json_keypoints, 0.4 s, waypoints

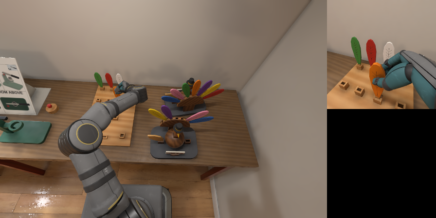R 619 153 114, 0 70 -71, 100 -1 -1, 2, tips 13 32 104, 18 46 105, 4 46 105. Base. Camera 108 -62 770, 53 -5 -85, 1 -100 6
{"arm": {"points": [618.7, 68.6, 199.7, 608.2, 153.0, 114.3, 630.2, 152.7, 114.2], "thumb": [12.7, 31.5, 104.3], "index": [18.2, 46.3, 105.2], "middle": [3.9, 46.0, 105.3]}, "base": [0.0, 0.0, 0.000]}

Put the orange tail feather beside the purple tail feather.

{"arm": {"points": [618.1, 68.5, 230.0, 608.6, 152.9, 144.6, 628.6, 152.7, 144.5], "thumb": [12.1, 40.3, 101.6], "index": [17.8, 43.4, 104.2], "middle": [4.3, 42.9, 103.8]}, "base": [0.0, -0.1, 0.000]}
